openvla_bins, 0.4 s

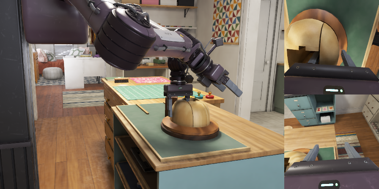R 290 -15 874, 75 57 34, 28 19 -94, 81. L 149 78 1086, 2 100 8, -96 4 -27, 61. Base. Camera 382, 1 -98 -20

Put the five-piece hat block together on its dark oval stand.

128 128 129 129 127 128 187 128 87 120 128 128 128 142 128 128 128
